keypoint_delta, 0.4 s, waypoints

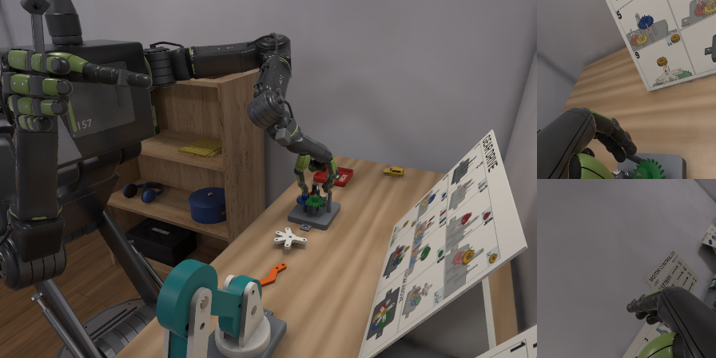R -160 63 367, 96 2 -28, -26 -23 -94, 96, tips 15 -12 123, 21 106 124, 4 106 125, -13 107 122, -28 104 102. L 107 394 786, 5 100 4, -99 5 -13, 34, tips 15 -22 124, 24 -71 125, 6 -72 126, -10 -41 66, -22 -39 59. Base. Camera 491, 0 43 90, 100 1 0

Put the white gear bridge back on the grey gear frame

R499500499501500501501500501 L472468456496500482498501509t500500500i500500500m500501500r500501501l501500501 B500500500
